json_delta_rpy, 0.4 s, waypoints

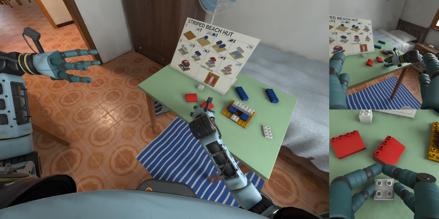R 489 -141 753, 73 -22 -64, -28 -96 0, 0, tips 19 -9 126, 19 4 124, -19 21 131, -19 -21 130. L 431 281 1030, 29 -95 -13, -93 -31 21, 112, tips 19 66 131, 19 -66 131, -19 -66 131, -19 66 131. Base. Camera 124 10 1260, 58 7 -81, 12 -99 0

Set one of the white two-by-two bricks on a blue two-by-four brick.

{"right": {"position": {"x": 0.6, "y": -12.4, "z": 16.7}, "rotation": {"roll": -0.1, "pitch": 0.1, "yaw": -1.5}, "grip": 0.21, "thumb": {"thumb_x": 0.0, "thumb_y": -10.8, "thumb_z": 5.1}, "index": {"index_x": 0.0, "index_y": 16.1, "index_z": 6.7}, "middle": {"middle_x": 0.0, "middle_y": -0.8, "middle_z": 1.0}, "ring": {"ring_x": 0.0, "ring_y": 0.9, "ring_z": 1.0}}, "left": {"rotation": {"roll": 0.1, "pitch": 0.0, "yaw": 0.0}}, "base": {"forward": -0.1, "left": 0.0, "turn_left": 0.0}}
